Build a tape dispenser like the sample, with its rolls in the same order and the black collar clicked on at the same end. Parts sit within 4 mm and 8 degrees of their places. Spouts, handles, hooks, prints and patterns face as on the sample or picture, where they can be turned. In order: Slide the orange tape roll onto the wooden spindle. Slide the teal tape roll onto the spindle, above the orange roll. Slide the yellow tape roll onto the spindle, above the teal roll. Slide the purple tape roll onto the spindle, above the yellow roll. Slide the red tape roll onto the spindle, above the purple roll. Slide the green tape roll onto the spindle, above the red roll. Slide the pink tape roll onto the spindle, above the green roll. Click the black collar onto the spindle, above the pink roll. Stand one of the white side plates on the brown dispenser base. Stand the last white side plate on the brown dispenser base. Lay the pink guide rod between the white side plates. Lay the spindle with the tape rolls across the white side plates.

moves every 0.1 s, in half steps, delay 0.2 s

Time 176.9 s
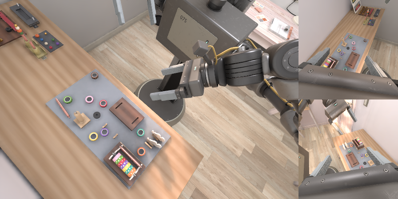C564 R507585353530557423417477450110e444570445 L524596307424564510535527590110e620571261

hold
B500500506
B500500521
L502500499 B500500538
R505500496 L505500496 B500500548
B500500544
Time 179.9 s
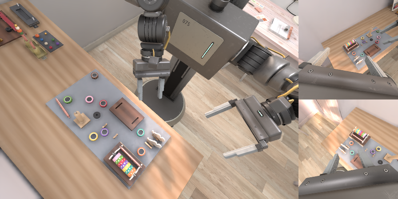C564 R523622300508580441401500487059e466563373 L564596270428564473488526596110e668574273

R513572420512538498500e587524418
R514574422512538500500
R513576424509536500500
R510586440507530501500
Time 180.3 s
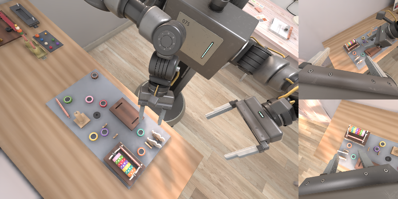C564 R526635285495585448401501511059e479566360 L564596270428564473488527596110e668574273

R504596457504520500500
R499606473502512499500
R497608481
R495608487
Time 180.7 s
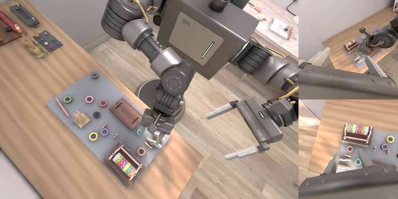C564 R527654274486588454404500529059e494577347 L565597270428564473488527596110e668574273

R497604490
R499582494
R498558496
R499530498
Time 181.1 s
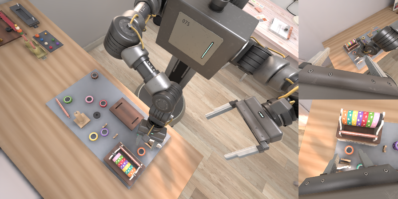C564 R527676271486588454405500530059e495592343 L564597270428564473488527596110e668574273

hold
hold
hold
R495516491
R492534482
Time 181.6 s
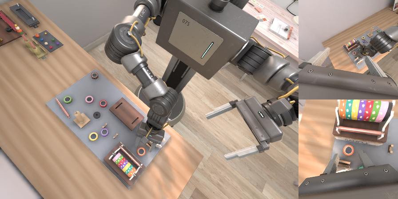C564 R527682271486587454405500530059e495598342 L564596270428564473488527596110e668574273

R491542480
R495532482
R497518490
hold
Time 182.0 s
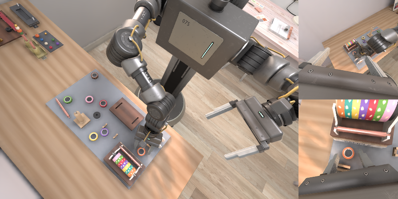C564 R525688267486588454405500530059e497604341 L564597270428564473488527596110e668574273

hold
hold
R500500500501500502476
hold
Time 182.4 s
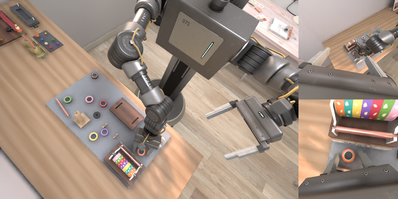C564 R525689266486587454405500530059e497604340 L564596270428564473488527596110e668574273

R500500500
hold
R498496501
R501474502
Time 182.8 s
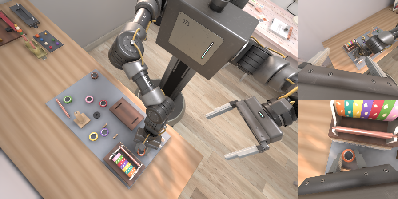C564 R525689266485588454405499530038e498604340 L564597270428564473488527596110e668574273

R498448501499502498500
R489422506
R475410512500504500500
R449416524
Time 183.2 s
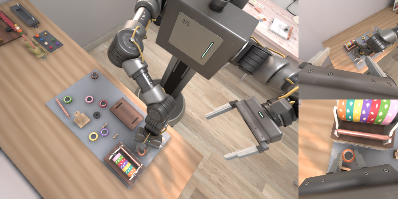C564 R525682266485587454405500531038e496598341 L564597270428564473488526596110e668574273

R427434533
R413450541500502500500
R408458544500504500500
R406462545
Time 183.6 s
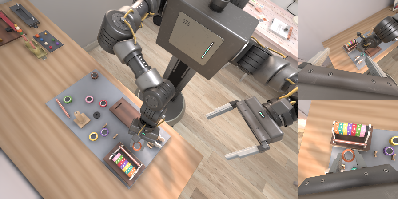C564 R513666272484587454405500532038e483588349 L565597270428564473488526596110e668574273

R405464543500502500500
R405468543502502499500
R405470543502504499500
R404470546
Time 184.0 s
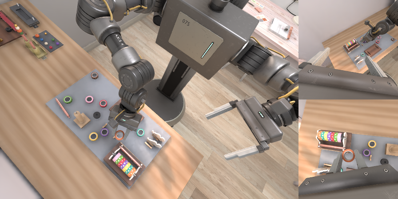C564 R494659281483587454406500534038e467583361 L564597270428564473488527596110e668574273

R406474545500502500500
R403474547500504500500e447484570
R404480546
R406490545500504500500
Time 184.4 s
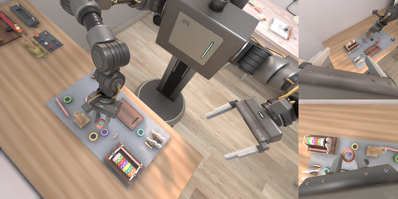C564 R474653290483587455407501536038e455580375 L564597270428564473488527596110e668574273

R410502540
R436520529501502502500
R466530517501502502500
R489524506
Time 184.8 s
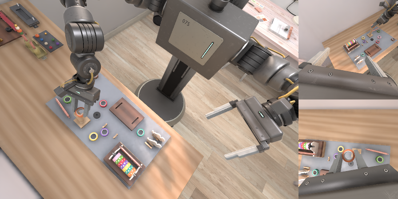C564 R457651298482588455408501538038e448581386 L564596270428564473488527596110e668574273

hold
hold
hold
hold
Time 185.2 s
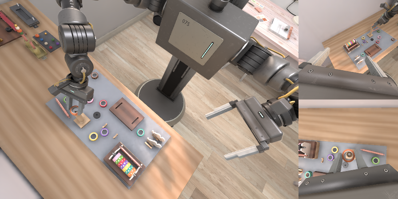C564 R452656300481588456408500539038e445584388 L564597270428564473488526596110e668574273

hold
R498522496
R495548496
R496574497
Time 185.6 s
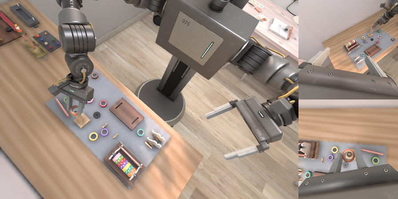C564 R452656300481588455408500539038e445585388 L564597270428564473488527596110e668574273

R497586499
R498592501e495552491
R500588500e499548489
R500572500
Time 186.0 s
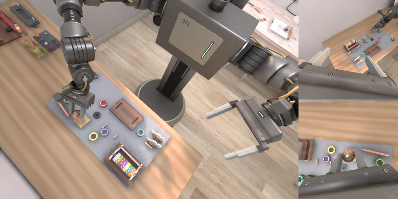C564 R451671300481588456408500539038e444595386 L564597270428564473488527596110e668574273

R501554502
R501528502
hold
hold
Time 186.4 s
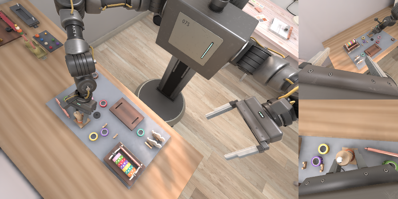C564 R451685300481588456408500539038e444602384 L564597270428564473488527596110e668574274

R500500500
R500500500500500500521
hold
hold
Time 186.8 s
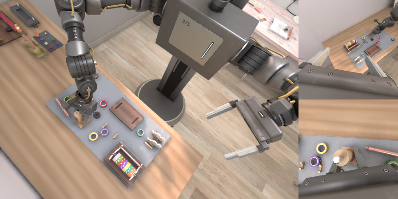C564 R451686300481588455408500539038e444602384 L564596270428564473488527596110e668574274

hold
hold
hold
R501496502
R504482511
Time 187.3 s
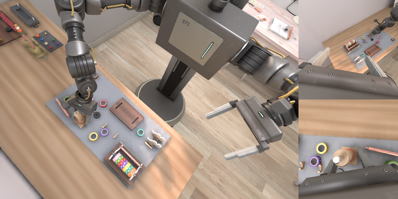C564 R451686300481588455408500539059e444602384 L564597270428564473488527596110e668574274

R514470522500496500500
R540474523498486501500
R570488519496474500500
R594498505496468500500
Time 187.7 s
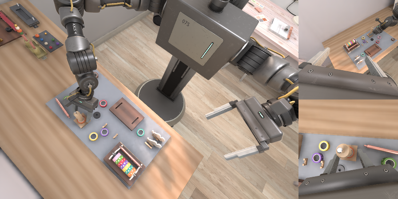C564 R455681303483587454406500535059e443599387 L564596270428564473488527596110e668574274

R605498492496466500500
R612498484497464499500
R614498483496464497500e522502461
R611498482495466498500e525498459
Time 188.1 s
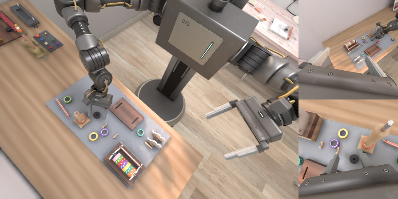C564 R473681303493586449401500514059e443600386 L564597270428564473488527596110e668574274

R609498483496466500500
R609498483496464500500
R610500480495464498500
R605502479495466498500
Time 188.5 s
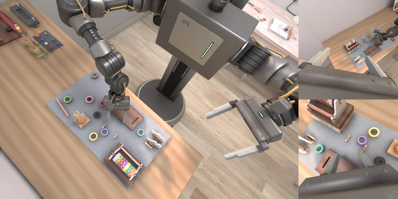C564 R500680299508584446401500486059e450600375 L564597270428564473488527596110e668574274

R597506481496468500500
R573510483497474499500
R547512486497482499500
R522508490
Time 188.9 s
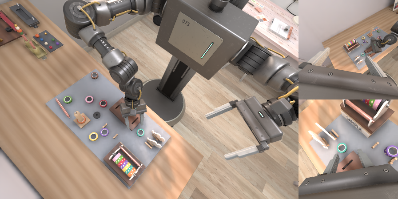C564 R519682295520582447407500464059e457604366 L564597270428564473488527596110e668574274

R506504499500496500500
R500500500
hold
R501502497
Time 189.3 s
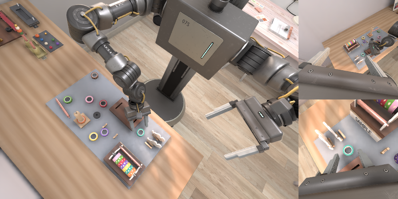C564 R522683294523582448409500459059e458605365 L564596270428564473488527596110e668574274

R504514491
R506528483
R509534479e515520482
R507530480
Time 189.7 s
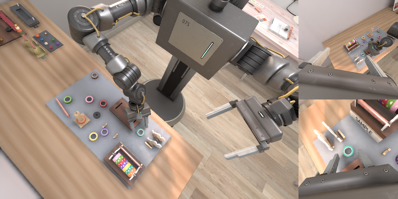C564 R523686292523582448409500460059e460608363 L564596270428564473488527596110e668574274

R505516488
hold
hold
hold
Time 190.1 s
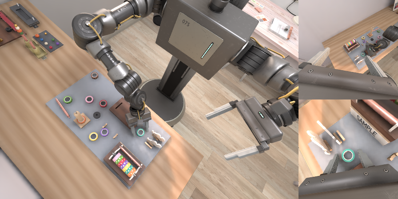C564 R524690289523582448409500460059e462610361 L564597270428564473488527596110e668574274

R500502500500500500477
hold
hold
hold
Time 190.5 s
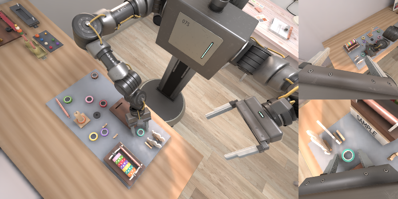C564 R524690289523582448409500460058e462610361 L564597270428564473488527596110e668574274

hold
hold
R498494501500500500497
R495476503500502500500
R486456503500506500500
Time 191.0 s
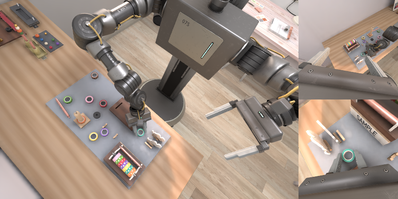C564 R524690289523582448409500460038e462610361 L564597270428564473488527596110e668574274

R460444506500510500500
R431442511500514500500
R411444513500514500500
R407446514500514500500
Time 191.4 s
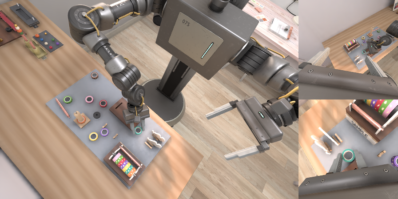C564 R516679290519582446406500466038e457602366 L565597270428564473488526596110e668574274

R406448515500514500500
R407450514500514500500e465462556
R407452514500514500500e469462556
R407452514500516500500
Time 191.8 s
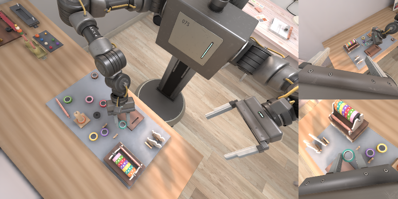C564 R499670293515582445403500474038e451597375 L564597270428564473488527596110e668574274

R403452515500516500500
R403452515500516500500
R403456515501516502500
R404462516501516502500
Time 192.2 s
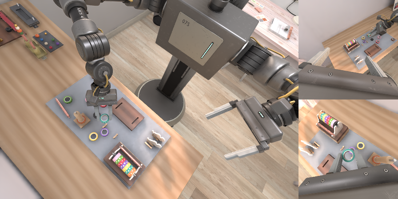C564 R477658296508582443401500487038e443589390 L564597270428564473488527596110e668574274

R406472515500518500500
R409484513500518500500
R434506509500516500500
R464522506500512500500
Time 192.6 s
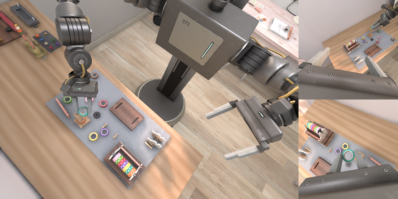C564 R457652299501582443400500499038e440587398 L564596270428564473488527596110e668574274

R488522502
hold
hold
hold
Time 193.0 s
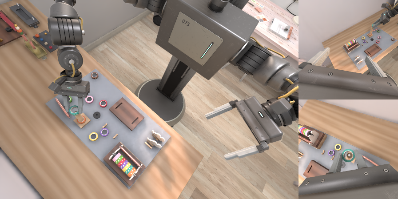C564 R452656300498582443400500504038e439589399 L564597270428564473488527596110e668574274

R499520498e502502495
R498544496e499516494
R499564498e496534493
R500576500
R500582500
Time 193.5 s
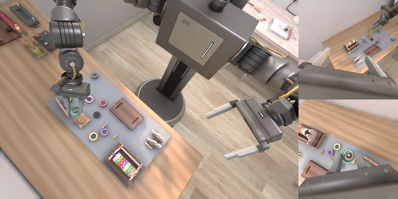C564 R452661300498582443400500504038e439592398 L564596270428564473488527596110e668574274

R500578500
R501564502
R501546502
R498524501
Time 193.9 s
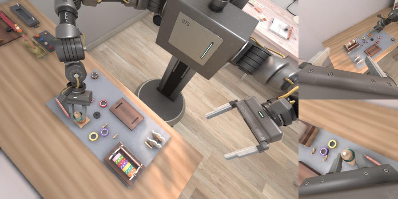C564 R452678300498582443400500504038e438602396 L564596270428564473488527596110e668574274

hold
hold
hold
hold
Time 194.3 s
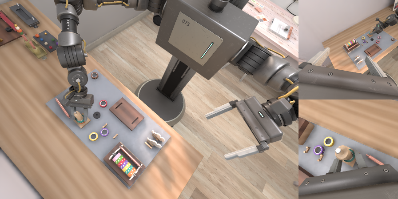C564 R452682300498582443400500504038e438605396 L564596270428564473488527596110e668574274

R502500499500500500521
hold
R501498502
hold
hold
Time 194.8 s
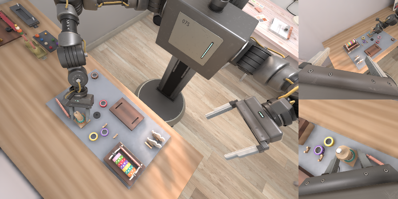C564 R452682300498582443400500504059e438605396 L564597270428564473488527596110e668574274

hold
R501498502
R501482513
R501466531500502500500
R503456560500508500500
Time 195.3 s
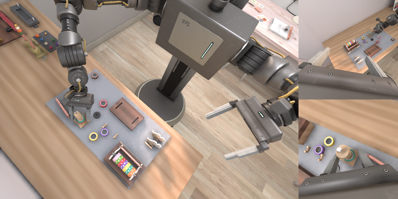C564 R452682300498582443400500504059e438604397 L564597270428564473488527596110e668574274

R509454579502514499500
R535448551504518498500e499456519
R563444506504520500500e519446460
R578452459504520500500e539444410
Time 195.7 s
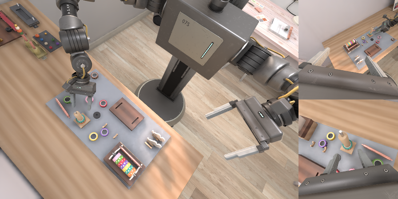C564 R455671313493583444401501513059e435597407 L564596271428564473488527596110e668574274

R579468432504520500500
R564500417504520500500 L501500497
R542532415504522498500
R515564423504520498500
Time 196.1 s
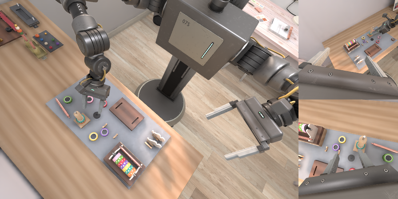C564 R470665301485584448404500527059e445589386 L565597270428564473487526596110e668574274

R496578434503518501500
R487572452503514501500
R489552467500508500500
R492528486498504501500
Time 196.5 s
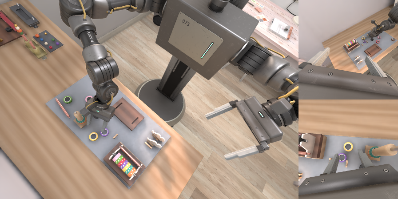C564 R471679287479586453408500540059e455598369 L564597270428564473488527596110e668574273

R496510497
hold
hold
R495516491
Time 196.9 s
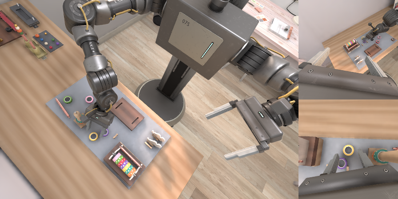C564 R470682285478585452409500541059e456601368 L564596270428564473488527596110e668574273

R490532482
R488538479
R492530482
R497518490
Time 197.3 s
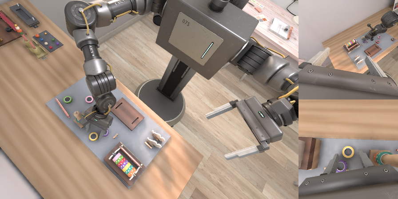C564 R469688283478585453409500541059e457605366 L564596270428564473488527596110e668574274

R498506496
hold
hold
R500500500500500500477
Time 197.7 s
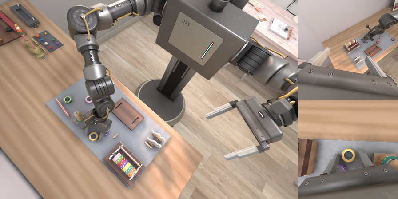C564 R468690281478585452409500541059e458607365 L564596270428564473488527596110e668574273

hold
hold
hold
R501496502
R501474502e501476497
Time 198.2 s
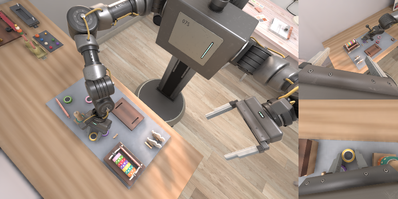C564 R468690281478585452409500541038e458607365 L564596270428564473488527596110e668574273

R498448501500502500497
R496420502
R497404506
R487398514500502500500
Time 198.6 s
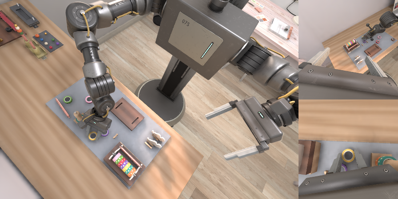C564 R468683281478585453409500542038e457600366 L564596270428564473488527596110e668574273

R478402526
R465410540500504500500
R455420550
R449446560
